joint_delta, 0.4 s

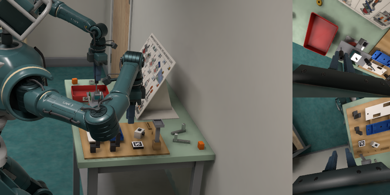R joints 97 70 -77 119 -78 106 -113, 368 -302 190, 0 -1 -100, 28 96 0, 26. L joints 125 40 -126 105 -66 73 -128, 448 196 138, -1 0 -100, -1 -100 0, 16. Torso joints 323. Base. Camera -293 -1592 930, 44 80 -41, 89 -46 7

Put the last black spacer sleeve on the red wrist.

R500499500500500500500500 L469511524504472506512484 B500500500
